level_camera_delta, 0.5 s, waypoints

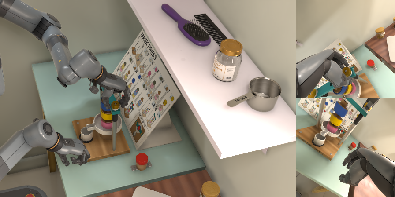R -166 1269 1015, 0 100 0, 95 0 33, 29, tips 16 24 123, 26 70 125, 6 69 124, -13 40 67. L -30 1100 1139, -1 100 -1, -92 -1 -38, 35, tips 17 -21 124, 26 -72 125, 6 -72 125, -13 -41 66. Base. Camera 1350, 5 68 73, 100 -8 0

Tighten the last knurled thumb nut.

R500500499500500500501t500501500i500500500m500500500r500501500 L500499500501489499501t500500500i500499501m500500500r500500500 B500500500
